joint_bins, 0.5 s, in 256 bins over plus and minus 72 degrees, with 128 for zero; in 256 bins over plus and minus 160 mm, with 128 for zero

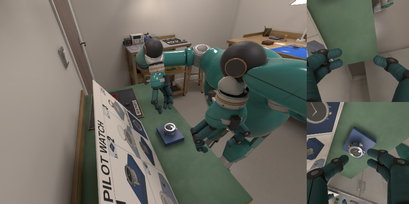R joints 106 45 -44 109 97 -95 -126, 436 17 120, -1 36 -93, -82 -53 -20, 36, tips 0 -27 145, 12 26 146, -12 26 147. L joints 113 92 -54 124 -64 104 -134, 389 266 147, 0 1 -100, -96 29 0, 56, tips 0 37 134, 12 -36 136, -12 -36 136. Torso joints 373. Base. Camera 622 446 479, -26 -78 -57, -93 35 -5

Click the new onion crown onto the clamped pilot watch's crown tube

done
